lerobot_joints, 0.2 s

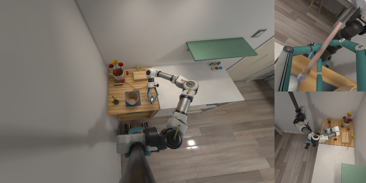R joints 95 40 -114 85 -49 111 130, 344 -183 981, -83 -3 -55, -5 100 2, 35, tips 0 -4 198, 26 16 199, -34 16 200. Torso joints 350. Base. Camera 72 -13 1853, 42 -3 -91, -8 -100 0
{"j1.pos": 94.9, "j2.pos": 39.6, "j3.pos": -114.3, "j4.pos": 84.7, "j5.pos": -49.0, "j6.pos": 111.4, "j7.pos": 130.3, "grip.pos": 20, "thumb_x.pos": 0.0, "thumb_y.pos": -3.9, "thumb_z.pos": 197.5, "index_x.pos": 25.5, "index_y.pos": 16.2, "index_z.pos": 199.1, "middle_x.pos": -33.6, "middle_y.pos": 16.2, "middle_z.pos": 200.1, "t1.pos": 350.1, "forward.pos": 0.0, "left.pos": 0.0, "turn_left.pos": 0.0}

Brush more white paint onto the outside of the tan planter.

{"j1.pos": 99.2, "j2.pos": 38.2, "j3.pos": -110.9, "j4.pos": 99.1, "j5.pos": -51.6, "j6.pos": 105.5, "j7.pos": 136.0, "grip.pos": 21, "thumb_x.pos": 0.0, "thumb_y.pos": 14.4, "thumb_z.pos": 189.4, "index_x.pos": 24.2, "index_y.pos": 0.2, "index_z.pos": 196.7, "middle_x.pos": -36.0, "middle_y.pos": 5.9, "middle_z.pos": 199.1, "t1.pos": 350.1, "forward.pos": 0.0, "left.pos": -0.1, "turn_left.pos": 0.0}
